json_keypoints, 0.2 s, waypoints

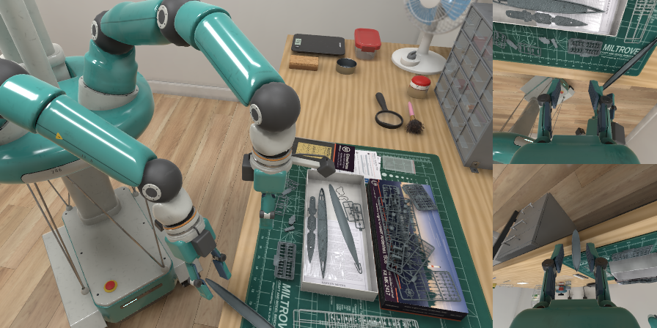R 676 112 787, 42 13 -90, -29 96 0, 40. L 657 248 886, 0 0 -100, 77 -64 0, 50. Camera 978 -24 1402, -60 41 -69, 57 82 0
{"right": {"points": [625.9, 96.8, 894.7, 685.1, 83.6, 786.9, 667.7, 140.8, 786.9]}, "left": {"points": [656.8, 248.2, 1005.7, 683.5, 225.4, 885.8, 629.9, 270.4, 885.7]}}

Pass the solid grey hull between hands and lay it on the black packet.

{"right": {"points": [621.8, 98.1, 878.2, 679.8, 87.2, 770.3, 664.7, 138.8, 770.4]}, "left": {"points": [656.8, 247.8, 1005.6, 683.5, 225.0, 885.6, 629.9, 270.0, 885.6]}}
